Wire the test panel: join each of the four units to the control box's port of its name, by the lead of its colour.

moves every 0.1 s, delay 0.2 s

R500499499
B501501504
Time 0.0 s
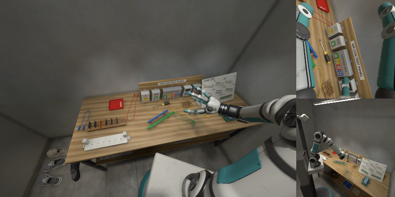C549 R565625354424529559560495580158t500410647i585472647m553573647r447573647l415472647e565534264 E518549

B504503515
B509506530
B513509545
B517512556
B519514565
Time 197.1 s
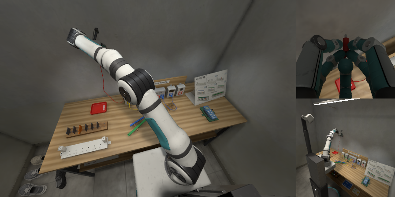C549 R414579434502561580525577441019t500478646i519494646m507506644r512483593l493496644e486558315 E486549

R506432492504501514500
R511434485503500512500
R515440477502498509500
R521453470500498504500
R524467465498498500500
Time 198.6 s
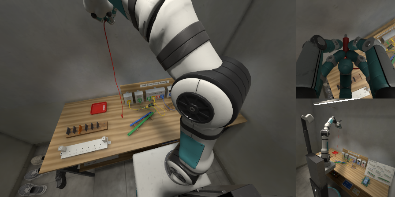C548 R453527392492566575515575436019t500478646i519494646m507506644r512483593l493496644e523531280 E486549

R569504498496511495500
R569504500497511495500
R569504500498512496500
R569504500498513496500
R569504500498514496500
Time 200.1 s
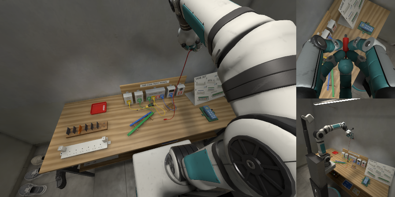C548 R553557380550577540493550413019t500478646i519494646m507506644r512483593l493496644e534531257 E486549

R531560490485498490500
R532559491486496491500
R531557491488495492500
R529553492490494494500
R526548493492494496500
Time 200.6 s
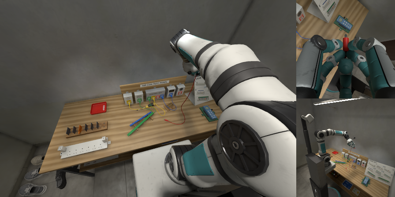C548 R569590374563575520503523403019t500478646i519494646m507506644r512483593l493496644e532530261 E486549

R524543495494494498500
R521537496496494499500
R517533498497494500500
R511522499498495500500
R505509499
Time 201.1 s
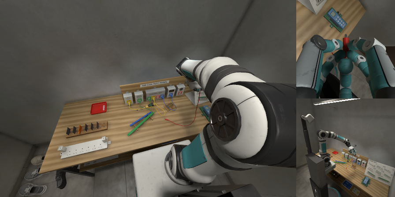C548 R583615370566573516515509401019t500478646i519494646m507506644r512483593l493496644e532530267 E486549

hold
R500499499
hold
hold
hold
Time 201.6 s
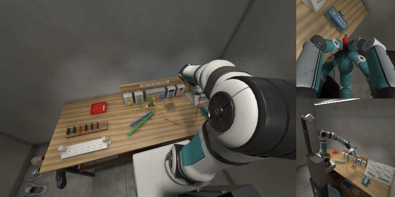C548 R586621370566573518519507402019t500478646i519494646m507506644r512483593l493496644e532530269 E486549

R500500500
hold
hold
hold
R502502500
R507513501499498501500
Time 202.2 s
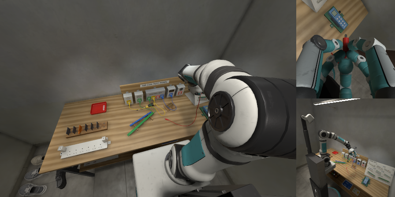C548 R585622370566573518519507402019t500478646i519494646m507506644r512483593l493496644e532530269 E486549

R512527503498495502500
R515538507498492504500
R516545511498490505500
R516548516499488506500
R514550520501487507500
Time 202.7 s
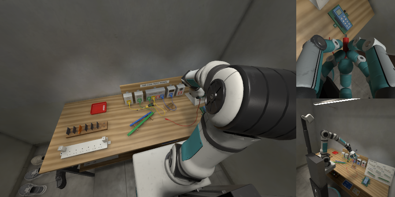C548 R590634373561576521527505404019t500478646i519494646m507506644r512483593l493496644e533530275 E486549

R510549525502487509500
R507548530503487510500
R505546533504486510500
R504544534505486510500
R502542537507486510500
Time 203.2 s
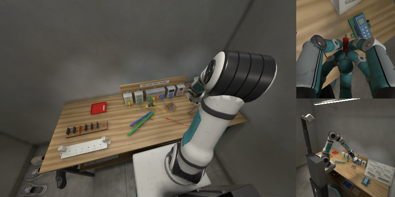C549 R596662386542584535547513413019t500478646i519494646m507506644r512483593l493496644e542534297 E486549

R500540539508485511500
R497538541509485511500
R495534542510485511500
R494530542511486511500
R494527539511487510500
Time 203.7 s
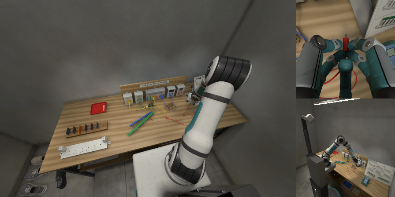C549 R595685407514583553564533431019t500478646i519494646m507506644r512483593l493496644e556548318 E486549

R493525535510488509500
R494522531509489508500
R495519526507492505500
R495517521505495503500
R495513517
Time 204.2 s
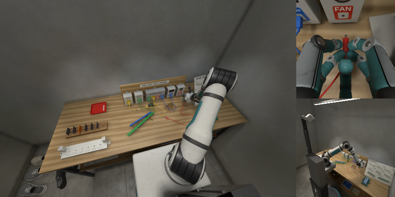C549 R591699427488574567569554453019t500478646i519494646m507506644r512483593l493496644e568568333 E486549

R496510513
R497505507501500500500
hold
R500498499
hold
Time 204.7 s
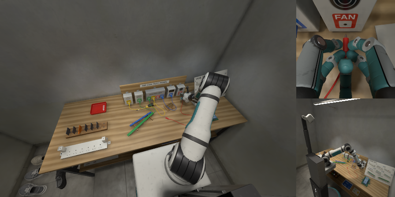C549 R589705434484571569570557457019t500478646i519494646m507506644r512483593l493496644e570578339 E486549

hold
hold
R499498499
R498498498
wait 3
R499498503501500500500
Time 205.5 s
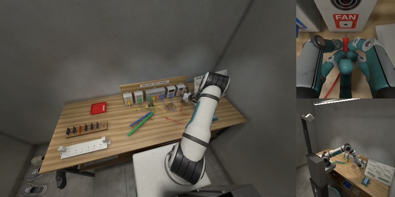C549 R589705434484571569570557457019t500478646i519494646m507506644r512483593l493496644e570577339 E486549

R498497506502500500500
R498497506502500500500
R498497505502501500500
R498498505
R498499504
R498499503
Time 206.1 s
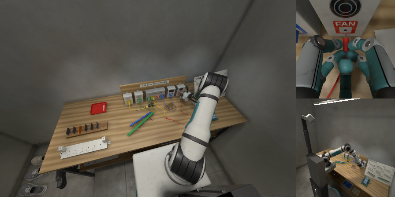C549 R588704437485569571570558458019t500478646i519494646m507506644r512483593l493496644e569578339 E486549

R499498503
R499498503
R499499502
R499499502
R499498503
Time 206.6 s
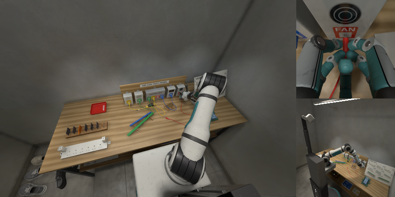C549 R588704439485569571569558458019t500478646i519494646m506506644r512483593l493496644e569579340 E486549

R498498504
R498498504
hold
R499499503
hold
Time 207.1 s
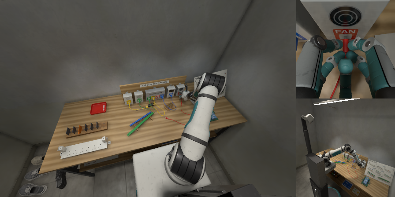C549 R587704441485569571569558458019t500478646i519494646m505508644r512483593l492498644e568580341 E486549

hold
R498498504
R498497506
R497497508l512503492
R497498509
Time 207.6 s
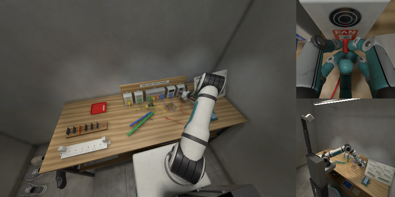C548 R587704441485569571569558458019t500478646i519494646m505508644r512483593l491499644e568580341 E486549

R497498510
R496497511
R496497512
R496498513
R496498510l509500495
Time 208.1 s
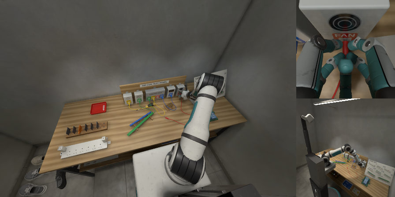C548 R587704443485570570569558457021t500478646i519494646m502511644r512483593l489502644e568581342 E486549

hold
Rm497491495
hold
R497499507
R498500503
R499501498
